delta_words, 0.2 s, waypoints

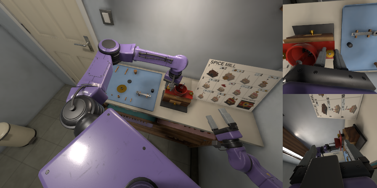R 395 485 174, -14 0 99, 0 100 0, 94. L 189 526 381, 0 100 0, -86 0 51, 27. Base. Head 40 58. Camera 664, 0 85 53, 100 0 0

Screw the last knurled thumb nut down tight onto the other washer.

R down 1 tipaway 0 L right 0 cw 38 close 27 B500500500
